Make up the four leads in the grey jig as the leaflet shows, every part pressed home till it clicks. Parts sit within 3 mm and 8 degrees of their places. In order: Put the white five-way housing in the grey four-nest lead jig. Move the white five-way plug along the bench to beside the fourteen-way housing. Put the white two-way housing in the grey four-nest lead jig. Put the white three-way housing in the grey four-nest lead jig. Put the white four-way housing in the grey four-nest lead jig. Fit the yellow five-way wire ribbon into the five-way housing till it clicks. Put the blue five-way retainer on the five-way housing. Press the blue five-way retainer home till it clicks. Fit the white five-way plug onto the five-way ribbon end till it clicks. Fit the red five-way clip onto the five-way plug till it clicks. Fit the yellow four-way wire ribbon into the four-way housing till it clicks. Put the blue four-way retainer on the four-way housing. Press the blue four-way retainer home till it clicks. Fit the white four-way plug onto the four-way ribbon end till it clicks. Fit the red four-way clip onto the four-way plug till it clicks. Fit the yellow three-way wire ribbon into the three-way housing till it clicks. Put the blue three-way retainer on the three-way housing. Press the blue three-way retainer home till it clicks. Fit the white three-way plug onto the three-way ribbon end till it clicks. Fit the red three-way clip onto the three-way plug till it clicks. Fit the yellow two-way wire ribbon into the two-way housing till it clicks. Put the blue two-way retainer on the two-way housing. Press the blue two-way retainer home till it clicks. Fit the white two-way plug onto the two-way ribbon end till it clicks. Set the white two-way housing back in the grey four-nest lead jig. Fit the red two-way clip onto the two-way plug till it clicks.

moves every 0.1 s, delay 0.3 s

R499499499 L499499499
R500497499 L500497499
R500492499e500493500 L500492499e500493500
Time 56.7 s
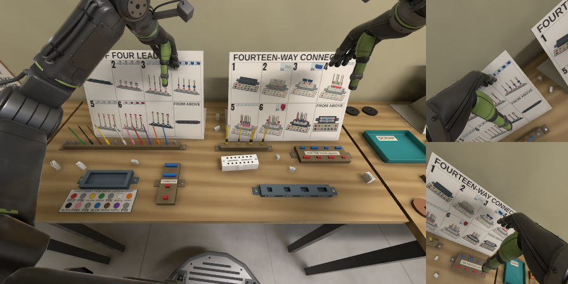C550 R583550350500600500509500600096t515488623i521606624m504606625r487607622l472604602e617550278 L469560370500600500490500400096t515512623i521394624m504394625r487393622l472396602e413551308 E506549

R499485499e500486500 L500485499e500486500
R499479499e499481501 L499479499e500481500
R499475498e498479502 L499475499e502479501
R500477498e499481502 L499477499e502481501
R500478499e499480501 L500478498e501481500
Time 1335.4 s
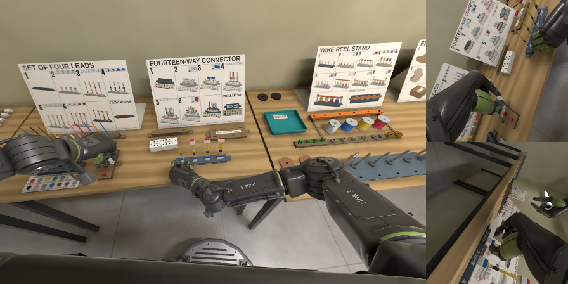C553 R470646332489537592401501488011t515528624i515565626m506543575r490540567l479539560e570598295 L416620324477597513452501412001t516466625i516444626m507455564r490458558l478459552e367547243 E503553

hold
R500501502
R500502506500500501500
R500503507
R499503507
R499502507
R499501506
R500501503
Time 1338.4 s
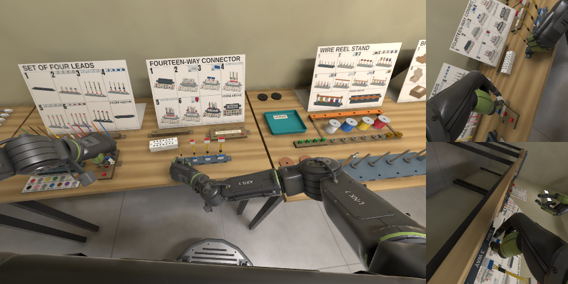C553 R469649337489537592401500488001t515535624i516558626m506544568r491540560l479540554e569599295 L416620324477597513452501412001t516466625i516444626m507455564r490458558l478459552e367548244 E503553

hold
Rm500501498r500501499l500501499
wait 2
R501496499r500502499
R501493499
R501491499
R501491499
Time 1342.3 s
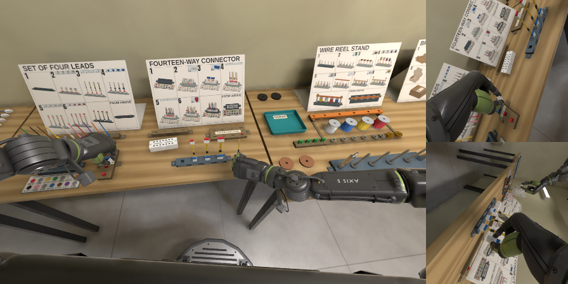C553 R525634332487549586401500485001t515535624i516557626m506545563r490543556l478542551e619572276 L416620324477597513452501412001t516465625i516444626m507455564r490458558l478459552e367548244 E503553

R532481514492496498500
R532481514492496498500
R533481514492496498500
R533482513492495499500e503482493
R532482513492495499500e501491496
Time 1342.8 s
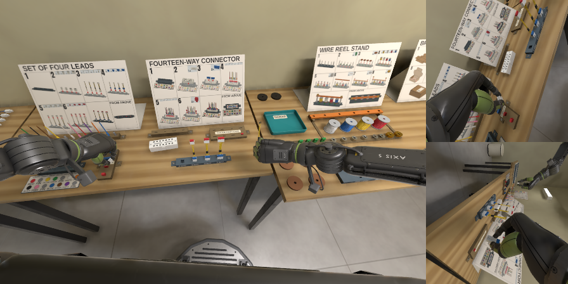C553 R543625338482561577403501477001t515535624i516557626m506545563r490543556l478542551e626555269 L416620324477597513452500412001t516465625i516444626m507455564r490458558l478459552e367548244 E503553

R531482513493496498500e501496497
R526485511494496498500e500499500
R521488508495497498500e499498502
R512493504
hold
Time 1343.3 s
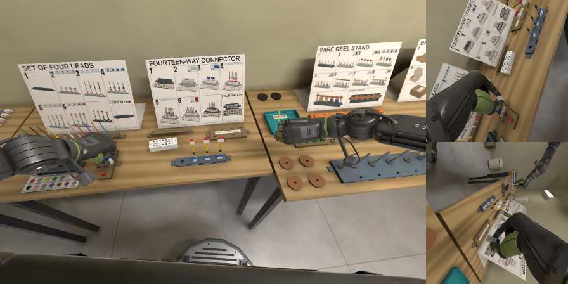C553 R562614346478573565405500468001t515535624i516557626m506545563r490543556l478542551e627546266 L416619324477597513452500412001t516465625i516444626m507455564r490458558l478459552e367547244 E503553

R500499500500500500500
hold
hold
R500499499
hold
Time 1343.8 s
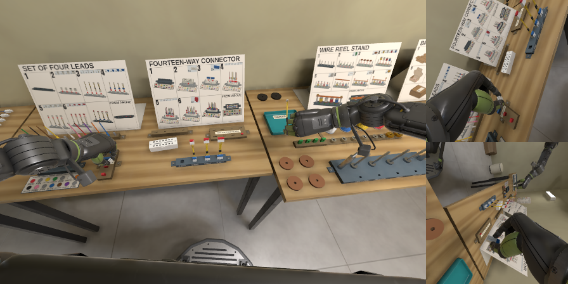C553 R566613348477575562406500466001t515535624i516557626m506545563r490543556l478542551e627546266 L416620324477597513452500412001t516465625i516444626m507455564r490458558l478459552e367548243 E503553

hold
R499499499
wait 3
L513494505502503502500
L527489512503506504500
L537486517504508505500
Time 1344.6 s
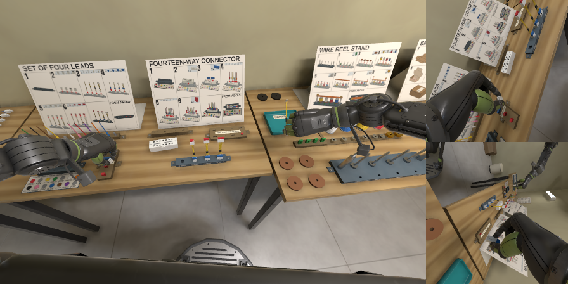C553 R566613348477575562406500466001t515535624i516557626m506545563r490543556l478542551e627546266 L416620324477597513452500412001t516465625i516444626m507455564r490458558l478459552e367548244 E503553

L541484519504509505500
L542483519505510506500
L542484518505510506500
L542484518505510506500
L542484518505510506500
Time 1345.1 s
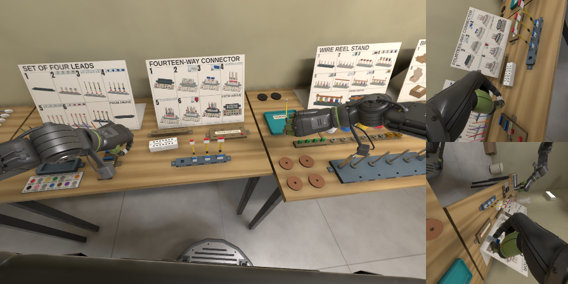C553 R566613348477575562406500466001t515535624i516557626m506545563r490543556l478542551e627546267 L430615331473594521443501418001t516465625i516444626m507455564r490458558l478459552e369562256 E503553

Rt502511497 L542485518505510506500
L543487516505510505500e532513541
L545492513505511504500e533510537
L546496509506511504500e533510532
L547499506506512503500
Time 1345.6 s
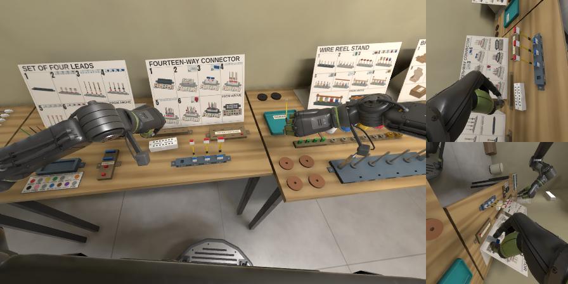C553 R566613348477575562406500466001t515535624i516557626m506545563r490543556l478542551e627545266 L453606342468588534428501430001t516465625i516444626m507455564r490458558l478459552e383579279 E503553

L547500505506512502500
L547501505506512502500
L547502505505512502500
L546502505505512502500
R499499499 L546502505506512502500
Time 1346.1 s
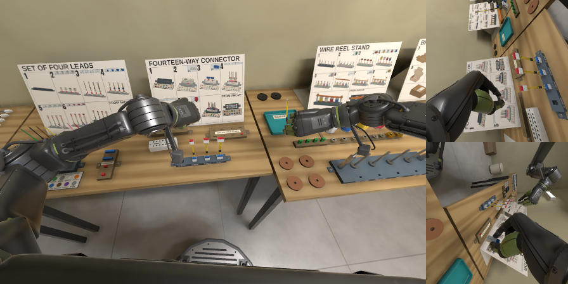C553 R565613348477575562406500466001t516535624i516557626m506545563r490543556l478542551e627545266 L479604348471582549415501447001t516465625i516444626m507455564r490458558l478459552e401584296 E503553

L546501506506512502500
L545503505506512502500
L542508505506511502500
L538515504506509502500e527504505
L531523503506507501500
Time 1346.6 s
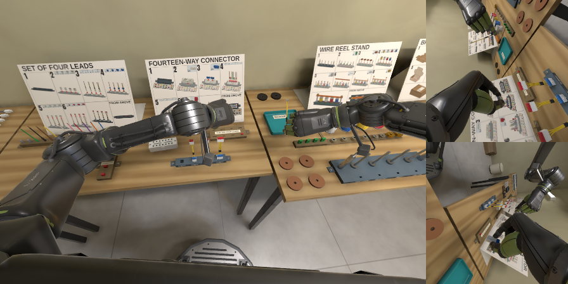C553 R565613348477575562406500466001t516535624i516557626m506545563r490543556l478542551e626545266 L508605353480574564405501470001t516465625i516444626m507455564r490458558l478459552e423587306 E503553

L523530502506506500500
L518535502506505500500
L515536502506503500500
L514536501506503501500
L513534502506503501500
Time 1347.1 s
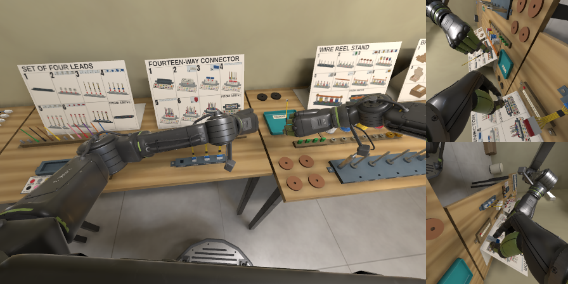C553 R564611349477575562406500465001t516535624i516557626m506545563r490543556l478542551e626543267 L525615356487566574401499483001t516465625i516444626m507455564r490458558l478459552e434591306 E503553

L510531504505502500500
L506527505503502499500t500490497i501508497
L502522507502502500500
L499518508e505502498
L497514509e503501499
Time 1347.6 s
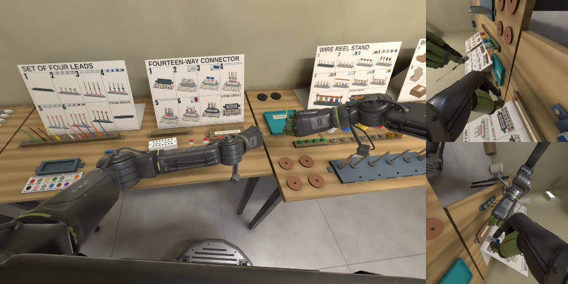C553 R564611349477575562406500465001t516535624i516557626m506545563r490543556l478542551e626543267 L532632359489559580401499487001t516465625i516444626m507455564r490458558l478459552e440599301 E503553

L495513509e502502499
L495513508e502502499
L495511507
L497506504
hold
